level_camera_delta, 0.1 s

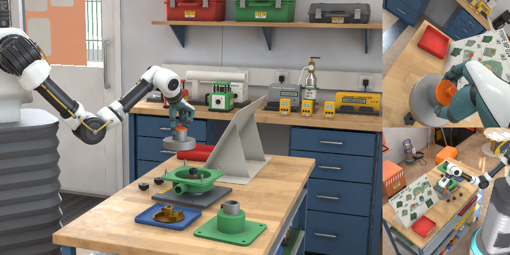R -41 437 2035, 0 100 0, 48 0 88, 46, tips 15 16 124, 24 76 125, 6 77 126, -10 43 56, -22 42 51. Base. Camera 615, 0 20 98, 100 -1 0

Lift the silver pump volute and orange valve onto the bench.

R491526539501478500485t502528493i498485497m500485496r500500500l500500500 B500500500
